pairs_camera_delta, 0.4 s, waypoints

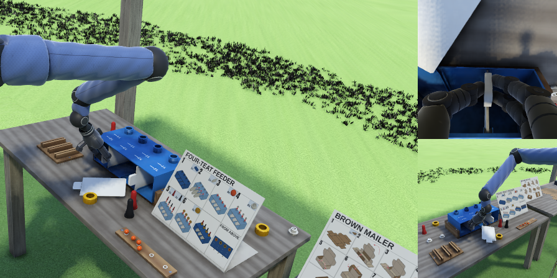R -472 81 2021, 22 63 74, -70 -43 57, 6, tips 0 -14 176, 15 14 177, -15 15 177. Base. Camera 1093, 14 -89 -43

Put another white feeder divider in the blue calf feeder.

position x=+3 y=-1 z=+3 rotation rx=+0.2 ry=+0.1 rz=-0.1 grip=-6 thumb thumb_x=+0 thumb_y=-1 thumb_z=+0 index index_x=+0 index_y=+1 index_z=+0 middle middle_x=+0 middle_y=+1 middle_z=+0 | base forward=+0 left=+0 turn_left=+0.0
